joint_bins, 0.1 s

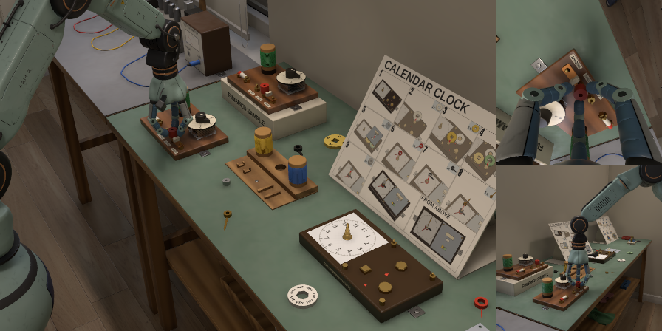R joints -27 33 91 -6 47 -85, 465 243 55, 0 0 -100, -43 90 0, 26, tips 0 -21 146, 19 10 147, -19 11 147. Torso joints 221. Camera -102 -1228 979, 38 74 -56, 87 -50 -6

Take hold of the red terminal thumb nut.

128 128 128 128 128 85 46 128 128 128 128 128 128 128 128 128 128
